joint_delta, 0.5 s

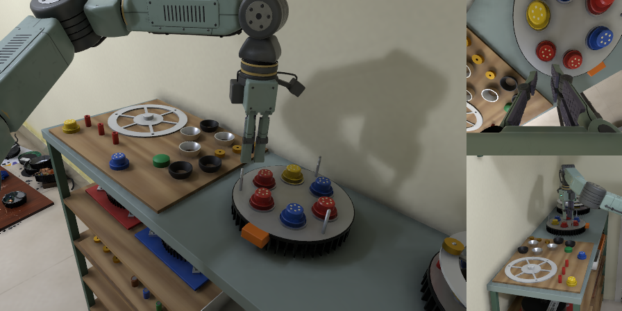R joints -38 112 80 103 66 94 -27, 673 -147 123, 0 -1 -100, -67 -75 0, 25. Torso joints 618. Base. Camera 208 -468 433, 68 53 -50, 64 -76 7

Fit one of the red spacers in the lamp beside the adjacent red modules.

R315463451585508527591500 B500500500
